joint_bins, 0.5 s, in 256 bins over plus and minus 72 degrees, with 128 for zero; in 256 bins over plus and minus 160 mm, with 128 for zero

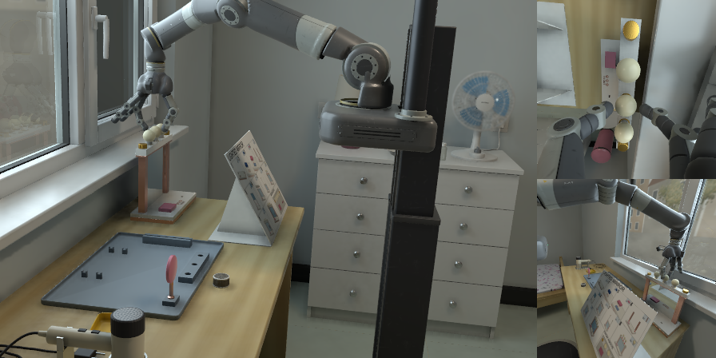R joints 6 65 -38 57 14 81 -64, 725 -282 287, 0 0 -100, 100 2 0, 43, tips 0 -34 176, 30 125 156, 0 32 178, -30 122 160. Torso joints 904. Base. Camera 86 1724 653, 12 -96 -25, -99 -14 5

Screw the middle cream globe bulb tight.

128 128 128 128 128 128 127 54 128 133 128 128 128 128 128 123 128 128 128 128 128 128 128 128
